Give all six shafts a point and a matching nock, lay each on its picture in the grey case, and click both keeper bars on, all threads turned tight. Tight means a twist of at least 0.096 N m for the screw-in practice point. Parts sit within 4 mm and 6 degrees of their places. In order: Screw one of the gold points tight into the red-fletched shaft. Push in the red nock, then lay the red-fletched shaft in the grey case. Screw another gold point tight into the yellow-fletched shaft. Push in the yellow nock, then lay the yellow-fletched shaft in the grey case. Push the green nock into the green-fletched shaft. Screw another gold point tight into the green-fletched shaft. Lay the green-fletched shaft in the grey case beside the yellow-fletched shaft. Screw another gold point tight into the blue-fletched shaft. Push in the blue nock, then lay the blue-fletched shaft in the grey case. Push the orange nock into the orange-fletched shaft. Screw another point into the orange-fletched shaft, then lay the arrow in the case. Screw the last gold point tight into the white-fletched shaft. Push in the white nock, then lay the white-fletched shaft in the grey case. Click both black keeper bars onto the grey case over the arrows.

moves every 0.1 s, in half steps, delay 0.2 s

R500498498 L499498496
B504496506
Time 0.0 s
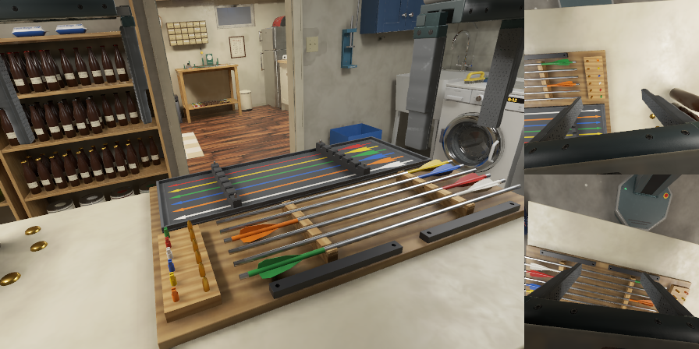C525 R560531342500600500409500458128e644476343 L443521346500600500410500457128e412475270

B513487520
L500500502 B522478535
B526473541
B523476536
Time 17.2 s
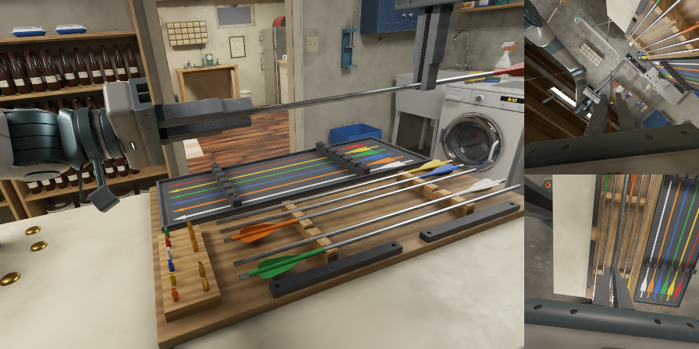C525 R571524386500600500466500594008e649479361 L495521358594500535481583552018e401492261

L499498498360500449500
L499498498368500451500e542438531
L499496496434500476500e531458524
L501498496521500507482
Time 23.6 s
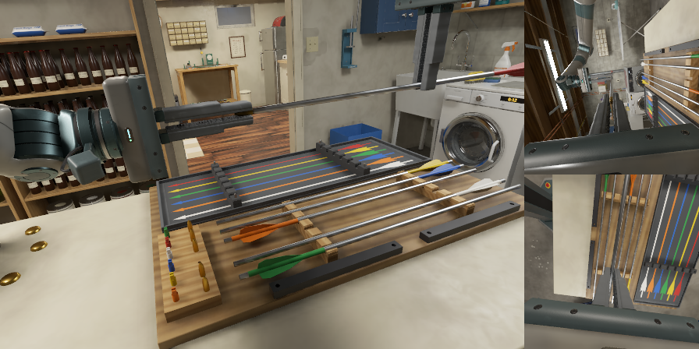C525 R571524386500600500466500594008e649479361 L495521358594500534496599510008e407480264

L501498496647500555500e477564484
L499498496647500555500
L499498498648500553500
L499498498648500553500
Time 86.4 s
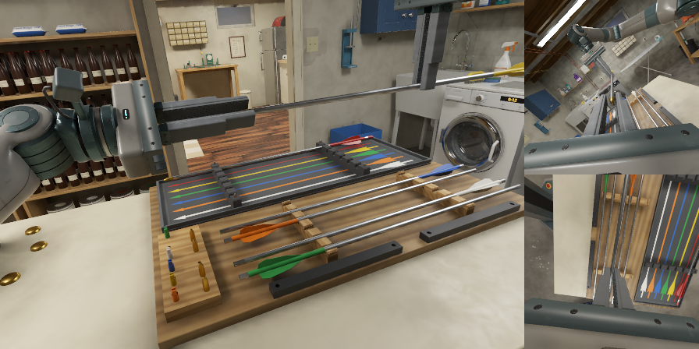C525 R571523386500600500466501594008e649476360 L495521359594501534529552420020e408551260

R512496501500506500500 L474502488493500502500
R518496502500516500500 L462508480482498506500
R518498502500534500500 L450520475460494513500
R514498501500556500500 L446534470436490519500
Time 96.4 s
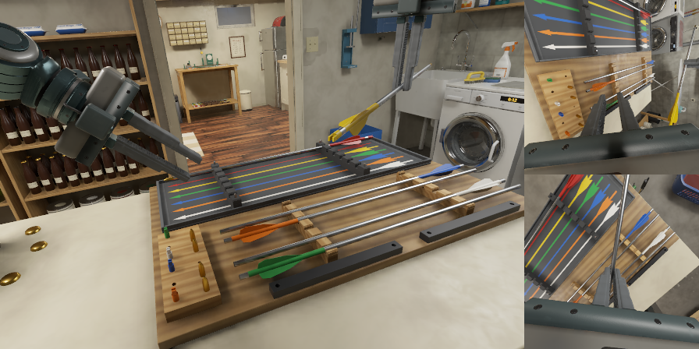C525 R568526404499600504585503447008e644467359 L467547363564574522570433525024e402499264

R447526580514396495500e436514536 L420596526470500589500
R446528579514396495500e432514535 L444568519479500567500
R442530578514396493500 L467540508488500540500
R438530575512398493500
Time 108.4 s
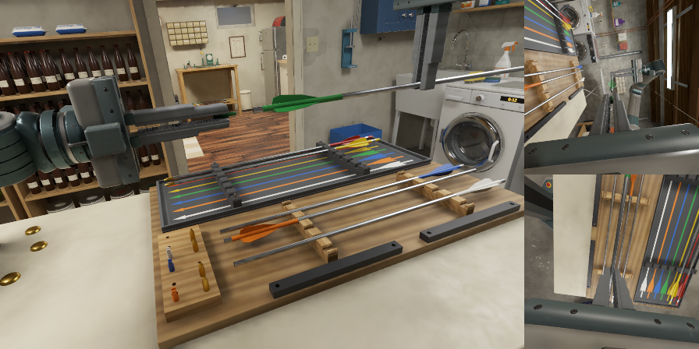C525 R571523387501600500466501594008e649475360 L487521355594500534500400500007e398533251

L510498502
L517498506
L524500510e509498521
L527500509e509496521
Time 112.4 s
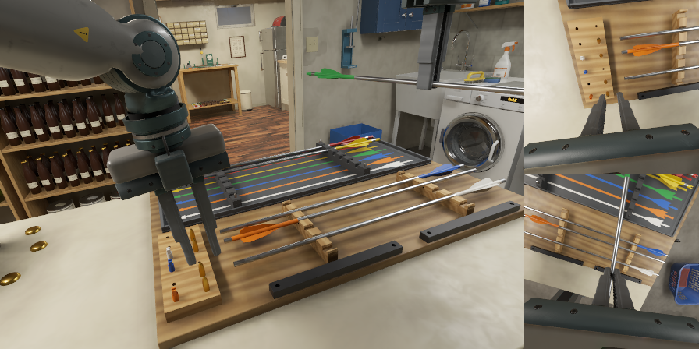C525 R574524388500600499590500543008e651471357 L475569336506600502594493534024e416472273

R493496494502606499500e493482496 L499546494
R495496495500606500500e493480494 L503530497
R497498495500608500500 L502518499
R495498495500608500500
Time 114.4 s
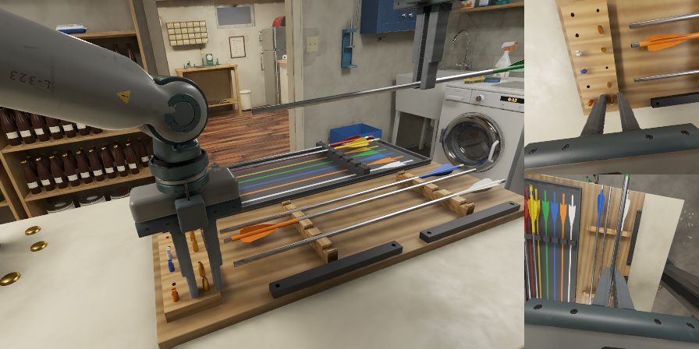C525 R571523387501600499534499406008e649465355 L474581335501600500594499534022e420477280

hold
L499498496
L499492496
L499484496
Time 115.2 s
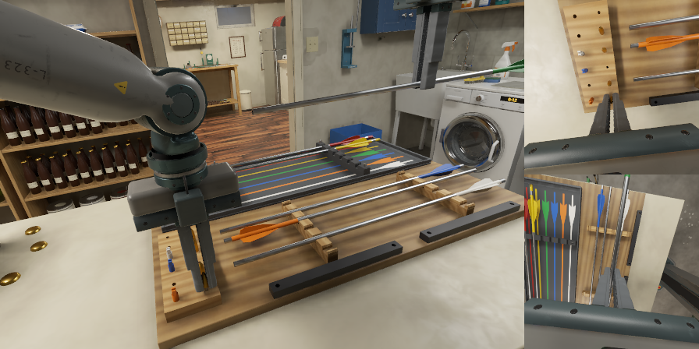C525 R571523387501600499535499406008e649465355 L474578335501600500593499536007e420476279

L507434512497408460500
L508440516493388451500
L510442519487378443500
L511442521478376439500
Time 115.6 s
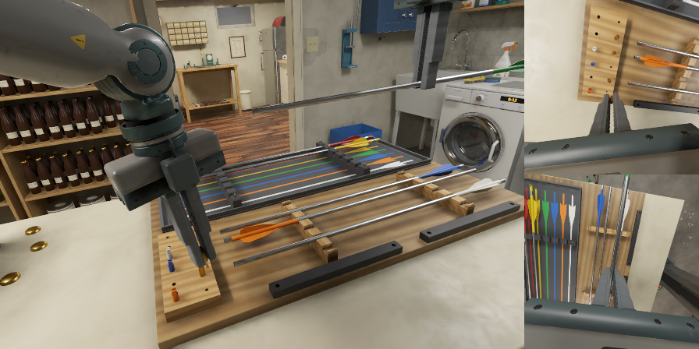C525 R571523387501600499535499406008e649465355 L475567337516599503572486568007e416472272

L511440521469378435500e455522442
L509440521461382433500
L507440520452386428500
L507438520444392427500
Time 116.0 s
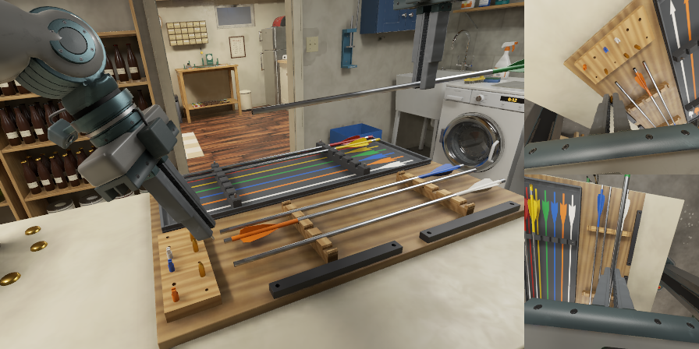C525 R571523387501600499535499406008e649465355 L477558340544589513503484599007e407474262

L507438520437400423500
L505436520429406421500
L505436520423414417500
L503434519418422416500
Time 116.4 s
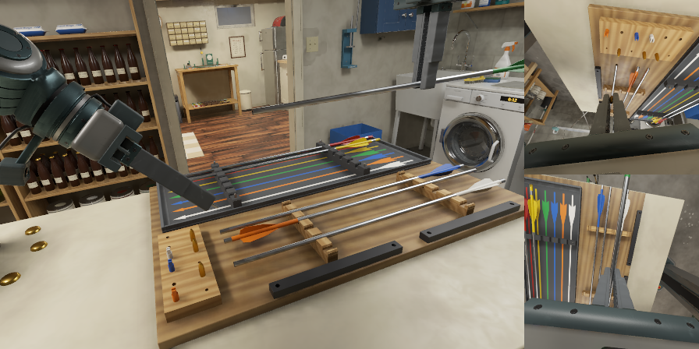C525 R571523387501600499534499406008e649465355 L478548344568571522446527580007e401479254

L506434518412432413500
L504434517408442412500e489538495
L502436515409454416500e502512511
L500440516412464421500e508494516
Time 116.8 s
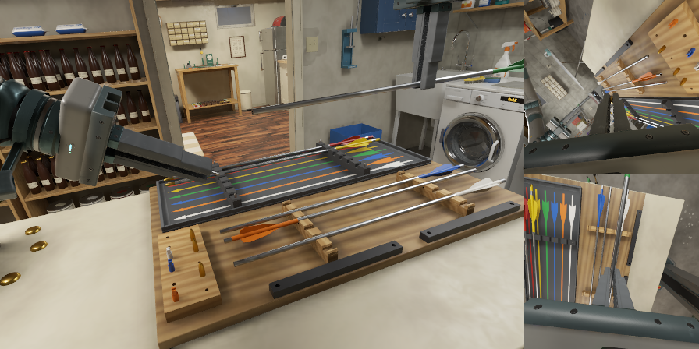C525 R571523387501600499535499406008e649465355 L479538348585545528448581527007e398485250

L504442516415472426500e523466532
L506446516419478429500e541438549
L512450517428484433500e560418566
L519458521443488447500e565422570
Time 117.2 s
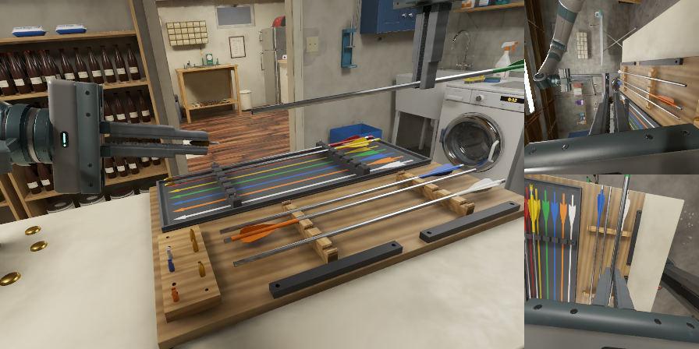C525 R571523387501600499535499406008e649465355 L480528350593519530490595472007e398485251

L527468523462490464500e558442564
L531482518478494480500e540470545
L526492511
L516496504
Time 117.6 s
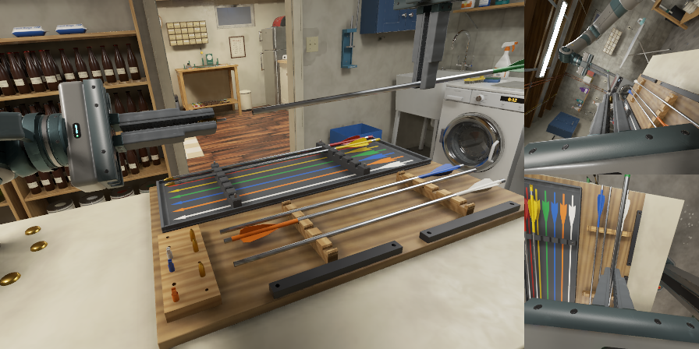C525 R571523387501600499535499406008e649465355 L483522354594502533518581444007e408472261

hold
L503498497
hold
hold
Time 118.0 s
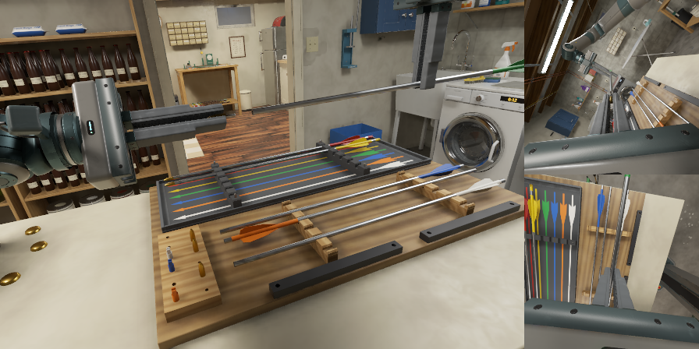C525 R571523387501600499535499406008e649465355 L486522355594501534521579442007e411470264

L504498499
L510498500
L517498504
L525498506
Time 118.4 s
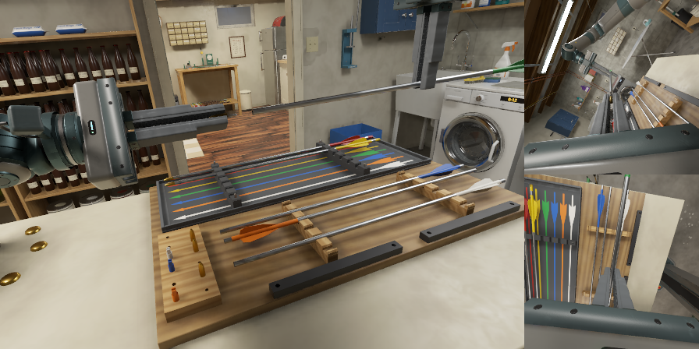C525 R571523387501600499535499406008e649465355 L486522355594501534521579442007e411470264

L527498507
L527498507
L525498506
L523498506
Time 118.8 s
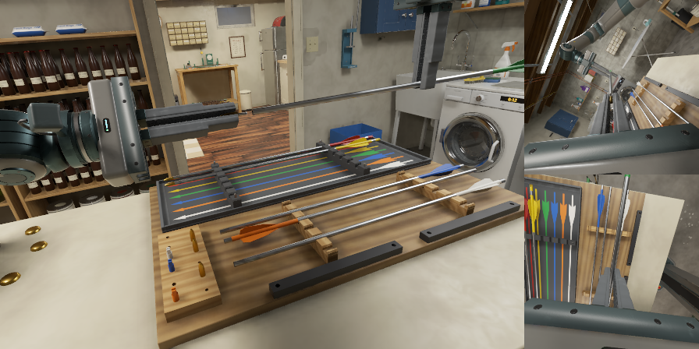C525 R571523387501600499534499406008e649465355 L490522357594501534521579442007e412471266

L520498503
L514498501508500502500
L508498500548500516500
L504498499593500533500e465554483
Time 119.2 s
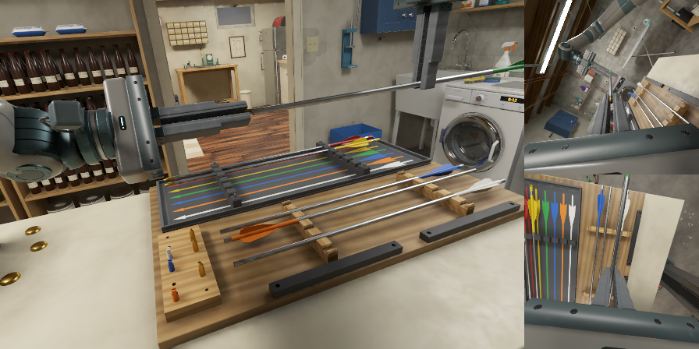C525 R571523387501600499535499406008e649465355 L494522358594501534520579442007e413471268

L503498497627500546500
L501498496642500551500
L501498496645500554500
L503498497647500555500
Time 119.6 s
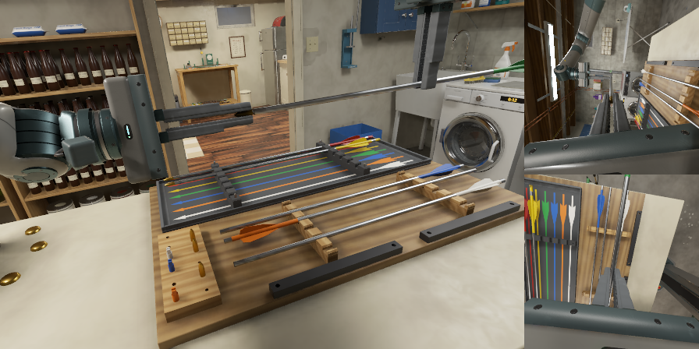C525 R572523387501600499535499406008e649465355 L495522359594500534504599488007e409477266

L503498497647502555500
L503498497647502555500e479566487
L503498497649502555500
L502498499650500553500
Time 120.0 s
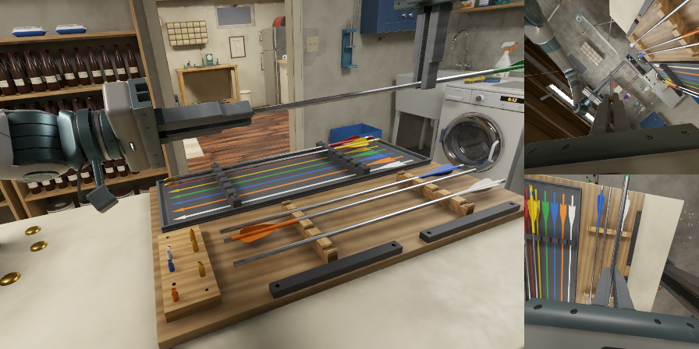C525 R572523387501600499535499406008e650465355 L495522359594500534476572565007e402489262

L503498497650500553500
L503498497648500553500
L503498497647500555500e493572496
L503498497647502555500
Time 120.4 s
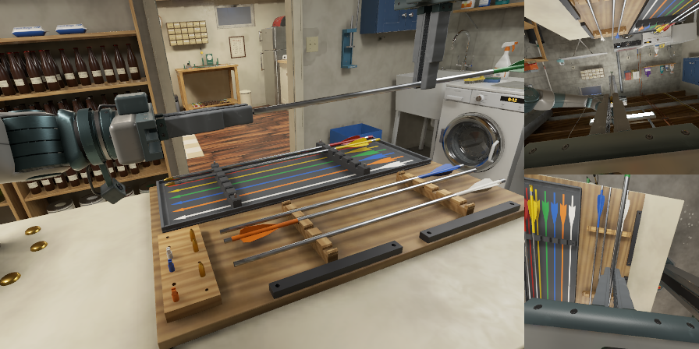C525 R572523387501600499534499406008e649465355 L495522359594500535466490593007e399501259

L503498497647502555500
L503498497648502553500
L503498497648502553500e507576504
L503498497650502553500
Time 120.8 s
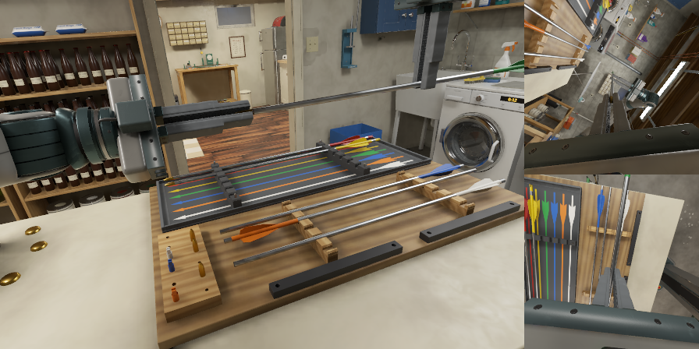C525 R571523387501600499534499406008e650465355 L495522359594501535482416551007e398512257

L503498497650502553500
L503498497648502553500e516578504
L503500497648502553500
L503500497648502553500
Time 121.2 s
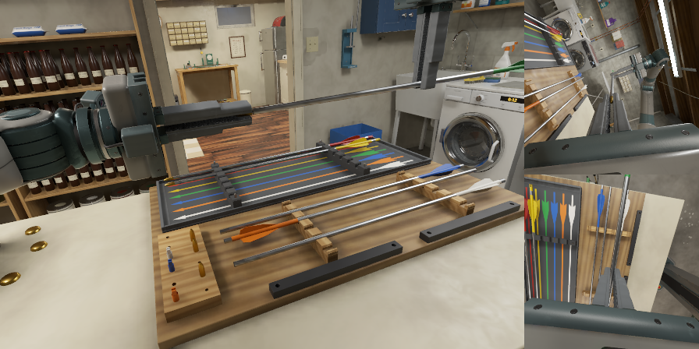C525 R571523387500600499534499406008e650465355 L495522359594501535512405470007e399524256

L503500497648502553500e524572510
L503500497640502551500
L502498499602500537500
hold
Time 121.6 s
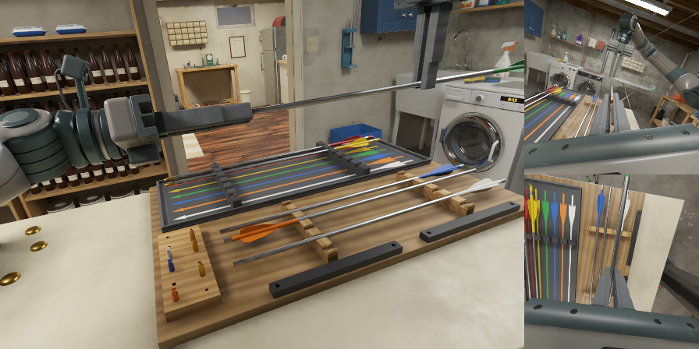C525 R571523387500600499535499406008e650465355 L495522359594500535533466412007e401537257

L503498497
hold
hold
hold
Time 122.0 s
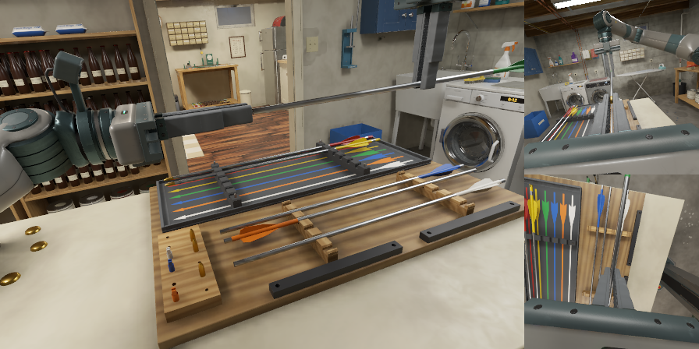C525 R571523387500600499534499406008e649465355 L495522359594500535535501406007e404542257

L503498497455502483511
L503498497407502467500
L501498496369500454500
L499498496358500449500e480426499
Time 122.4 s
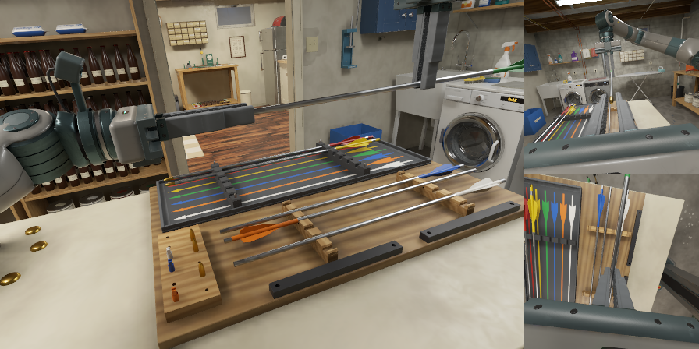C525 R571523387501600499535499406008e649465355 L495522359594500534534489407018e403542257

L499498496354498448500
L497498497354498448500
L499500498352500447500
L499500498352500447500
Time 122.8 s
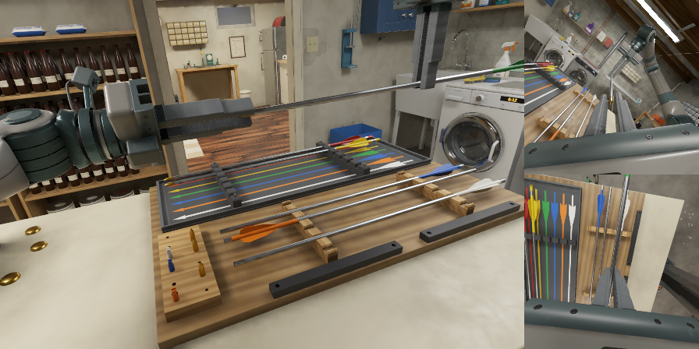C525 R571523387501600499535499406008e649465355 L495522359594500534519418447018e400531257

L499498498352500447500
L497498497354498448500
L497498495354498448500e498424508
L499498496354500448500
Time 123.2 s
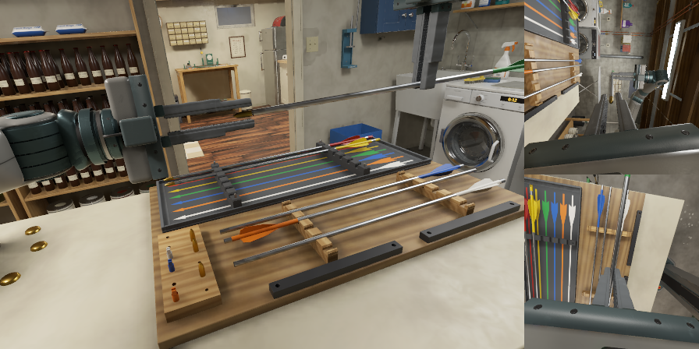C525 R571523387501600499535499406008e649465355 L495522359594500534490405528018e398519257

L499498498354500448500
L499498498354500448500
L499498498354500448500
L499498496352500447500e518424519
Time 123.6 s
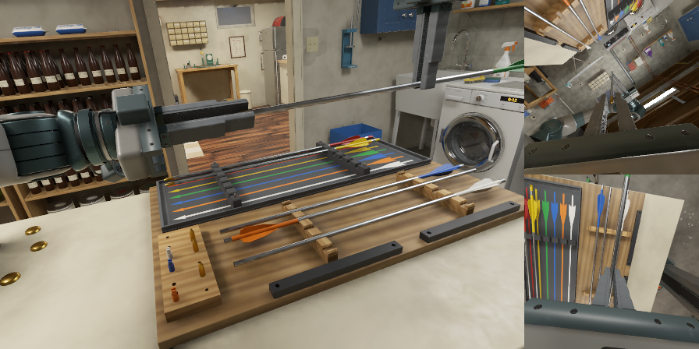C525 R571523387501600499534499406008e649465355 L495522359594500534468464587018e398507258

L501498496352500447500
L499498496354500448500
L499498498354500448500
L499498498354500448500e531432526
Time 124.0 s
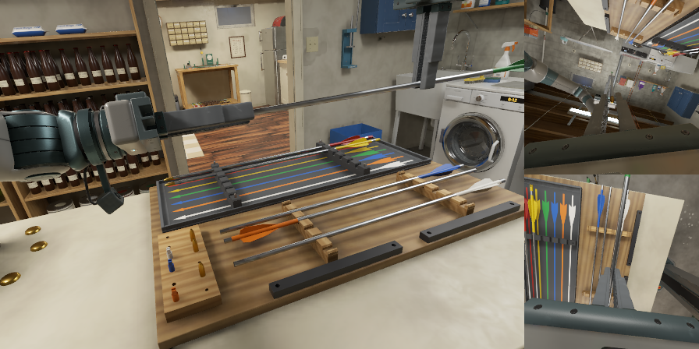C525 R571523387501600499535499406008e649465355 L495522358594500534470551581018e401495260

L499498498354500448500
L499498498354500448500
L499498498354498448500e538440528
L499496498370500452500
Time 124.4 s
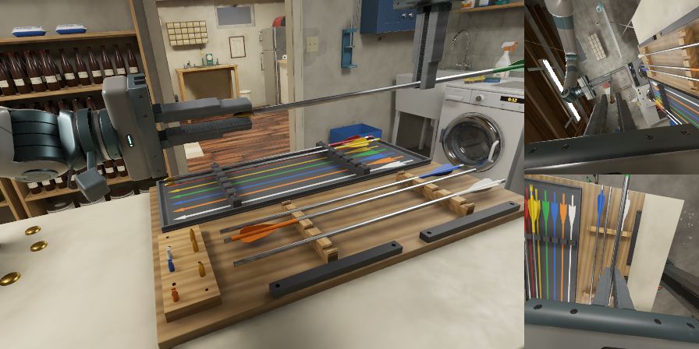C525 R571523387501600499535499406008e649465355 L495522359594500534495599514018e405484263

L499496496447500481500
L499498496536500513482e494514499
L499500496606500538500
L499498496637500548500
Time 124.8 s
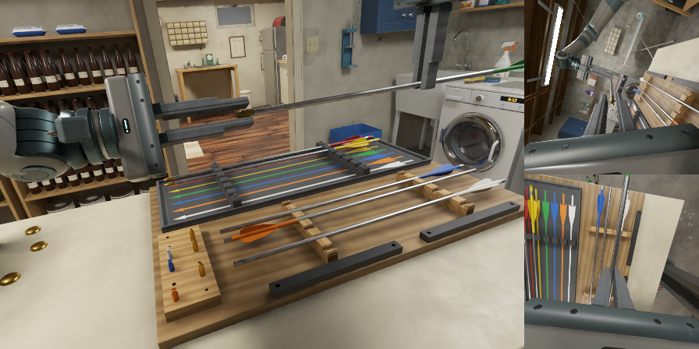C525 R571523387501600499535499406008e649465355 L495522359594500534515589458018e410475267

L499498496646500552500
L501498496645500554500e471564483
L500498498647500555500
L500498498647500555500
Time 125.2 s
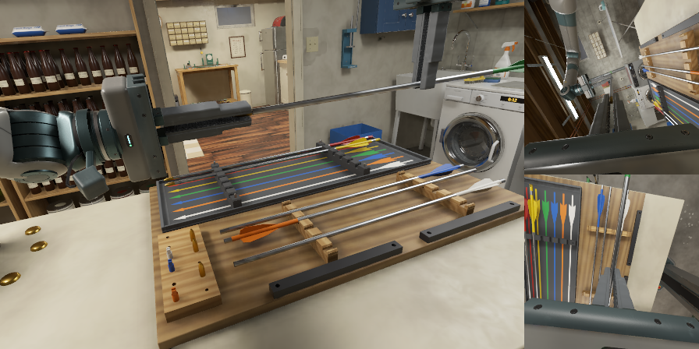C525 R571523387501600499534499406008e649465355 L495522358594500534489595530008e405484263

L500498498647500555500
L499498498648500553500e484570490
L499498496646500552500
L501498496645500554500
